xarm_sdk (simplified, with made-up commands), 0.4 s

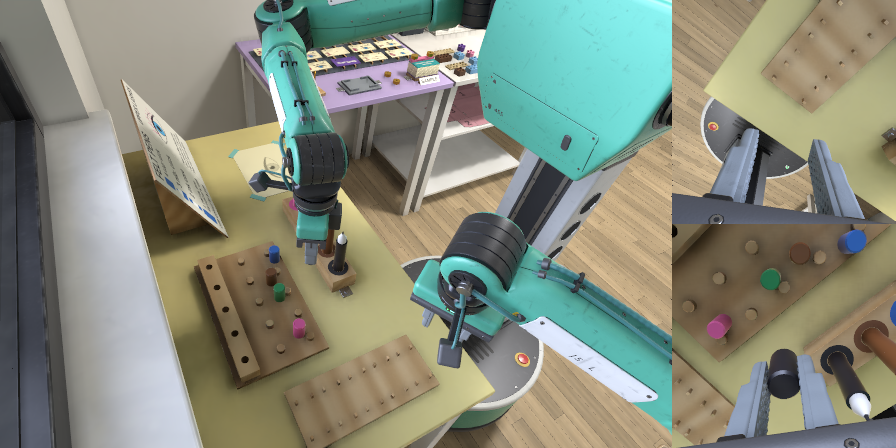R 559 -59 157, 1 0 -100, -55 -83 0, 22. L 477 190 201, -17 -8 -98, 43 -90 0, 40. Base. Camera 812 344 733, -41 -55 -72, -85 53 8
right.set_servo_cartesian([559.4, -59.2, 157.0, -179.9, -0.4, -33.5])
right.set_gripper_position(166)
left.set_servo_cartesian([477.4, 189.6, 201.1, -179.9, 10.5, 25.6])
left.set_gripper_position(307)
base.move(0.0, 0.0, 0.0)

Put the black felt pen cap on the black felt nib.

right.set_servo_cartesian([516.3, -69.5, 179.1, -180.1, 0.1, -17.5])
right.set_gripper_position(0)
left.set_servo_cartesian([477.4, 189.4, 201.2, -179.9, 10.5, 25.6])
base.move(0.1, 0.0, 0.0)
